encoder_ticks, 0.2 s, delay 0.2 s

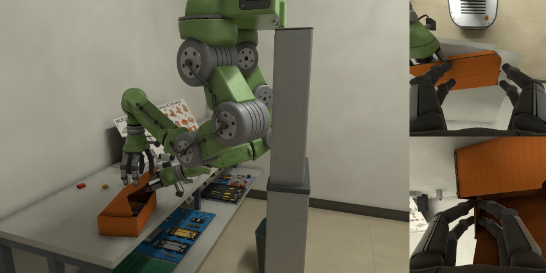R joints -43 -31 -3 118 104 54 154, 421 -102 102, 91 -3 -41, 6 100 6, 1, tips 19 -11 146, 18 6 145, -18 5 145, -18 -11 147. L joints -29 -38 83 69 115 153 54, 375 37 194, 1 1 -100, 1 100 1, 92, tips 18 53 147, 18 -55 146, -18 -53 147, -18 53 146. Torso joints 749. Base. Camera -131 961 596, 27 -93 -25, -96 -27 -2
1560,1697,2018,3389,3226,2666,3796,1,19,-11,146,18,6,145,-18,5,145,-18,-11,147,1716,1618,2998,2834,3356,3785,2660,92,18,53,147,18,-55,146,-18,-53,147,-18,53,146,749,0,0,2048

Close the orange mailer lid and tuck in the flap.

1505,1649,2041,3457,3256,2757,3711,20,19,-22,146,18,18,146,-18,18,146,-18,-21,146,1684,1650,2986,2809,3355,3802,2683,92,18,53,147,18,-56,146,-18,-52,147,-18,52,147,748,0,0,2048
